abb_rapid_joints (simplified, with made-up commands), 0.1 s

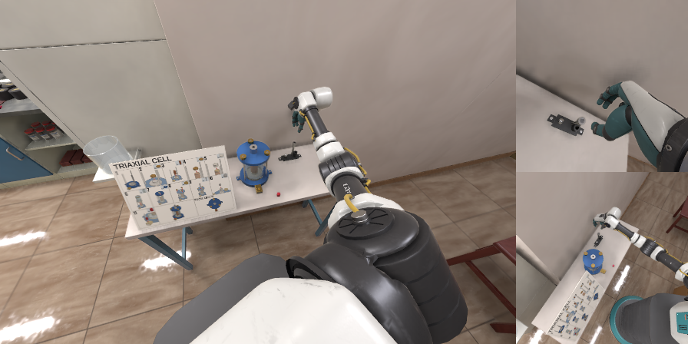R joints 37 45 62 34 -69 4, 529 -628 200, -1 0 -100, 91 -41 -1, 37, tips 15 21 124, 24 72 125, 6 73 125, -10 40 66, -22 39 59. Torso joints 416. Base. Head -35 50. Camera 58 -51 714, 52 -37 -77, -58 -81 0
MoveAbsJ [37.1,45.4,62.1,33.6,-68.6,4.1], v10, fine, tool0;
g_MoveTo 37.0;
Set_thumb [15.3,20.6,124.0];
Set_index [23.9,72.5,125.5];
Set_middle [6.3,72.6,125.1];
Set_ring [-9.6,40.5,66.1];
Set_little [-21.6,39.4,59.2];
Set_torso [415.6];
Set_base [0.0,0.0,0.0];
Set_head [-35.4,49.8];

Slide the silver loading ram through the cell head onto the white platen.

MoveAbsJ [35.2,43.0,57.3,32.6,-62.0,2.4], v300, fine, tool0;
g_MoveTo 36.8;
Set_thumb [15.4,20.5,124.0];
Set_index [23.6,72.3,125.6];
Set_middle [6.3,71.8,125.1];
Set_ring [-9.6,40.5,66.3];
Set_little [-21.4,39.4,59.2];
Set_base [0.0,0.1,0.0];
